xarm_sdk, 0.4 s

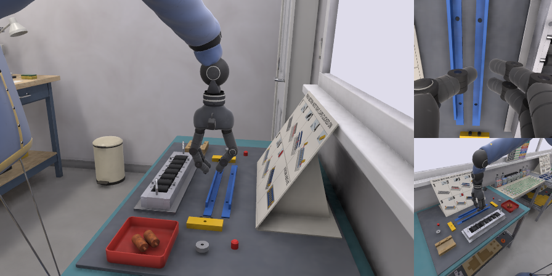R 755 -75 87, 0 0 -100, -97 23 0, 15, tips 0 -20 176, 15 18 178, -15 18 178. Base. Camera 665 -942 442, 8 95 -30, 100 -8 1
arm.set_servo_cartesian([755.1, -75.1, 86.8, -180.0, -0.1, -103.3])
arm.set_gripper_position(86)
arm.move_thumb(0.0, -20.0, 176.4)
arm.move_index(15.2, 18.1, 178.1)
arm.move_middle(-15.2, 17.6, 178.3)
base.move(0.0, 0.0, 0.0)

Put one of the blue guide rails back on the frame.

arm.set_servo_cartesian([758.3, -68.6, 41.6, -180.0, -0.1, -103.3])
arm.set_gripper_position(91)
arm.move_thumb(0.0, -20.3, 177.1)
arm.move_index(15.2, 18.1, 178.7)
arm.move_middle(-15.2, 18.1, 178.5)
